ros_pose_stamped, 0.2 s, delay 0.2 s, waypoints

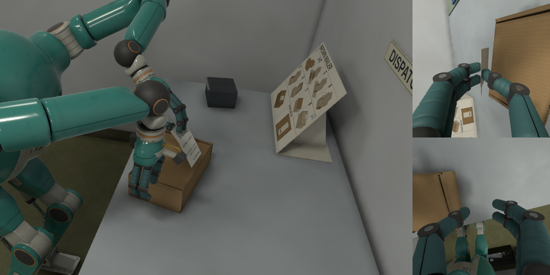R 543 -197 940, 0 1 -100, -12 -99 -1, 36, tips 0 -27 145, 12 26 147, -12 26 147. L 553 -4 984, 72 -27 -64, -65 7 -76, 0, tips 0 8 145, 12 -7 146, -12 -6 146. Base. Camera 746 -787 1537, -12 81 -58, 97 23 12
right_pose: {position: {x: 0.5429, y: -0.1968, z: 0.9402}, orientation: {x: -0.998, y: 0.061, z: 0.003, w: 0.005}}
right_gripper: {position: 0.0356}
right_thumb: {thumb_x: 0.0000, thumb_y: -0.0270, thumb_z: 0.1452}
right_index: {index_x: 0.0115, index_y: 0.0256, index_z: 0.1465}
right_middle: {middle_x: -0.0115, middle_y: 0.0258, middle_z: 0.1469}
left_pose: {position: {x: 0.5525, y: -0.0036, z: 0.9835}, orientation: {x: -0.575, y: 0.699, z: -0.368, w: 0.211}}
left_gripper: {position: 0.0000}
left_thumb: {thumb_x: 0.0000, thumb_y: 0.0075, thumb_z: 0.1451}
left_index: {index_x: 0.0115, index_y: -0.0073, index_z: 0.1460}
left_middle: {middle_x: -0.0115, middle_y: -0.0062, middle_z: 0.1464}
base: {forward: 0.0000, left: 0.0000, turn_left: 0.000}

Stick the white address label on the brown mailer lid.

right_pose: {position: {x: 0.5478, y: -0.1754, z: 0.9375}, orientation: {x: -0.998, y: 0.061, z: 0.003, w: 0.005}}
right_gripper: {position: 0.0358}
right_thumb: {thumb_x: 0.0000, thumb_y: -0.0269, thumb_z: 0.1460}
right_index: {index_x: 0.0115, index_y: 0.0262, index_z: 0.1471}
right_middle: {middle_x: -0.0115, middle_y: 0.0262, middle_z: 0.1470}
left_pose: {position: {x: 0.5392, y: -0.0162, z: 0.9553}, orientation: {x: -0.574, y: 0.699, z: -0.370, w: 0.210}}
left_thumb: {thumb_x: 0.0000, thumb_y: 0.0047, thumb_z: 0.1430}
left_index: {index_x: 0.0115, index_y: -0.0052, index_z: 0.1451}
left_middle: {middle_x: -0.0115, middle_y: -0.0036, middle_z: 0.1450}
base: {forward: 0.0001, left: -0.0001, turn_left: 0.000}
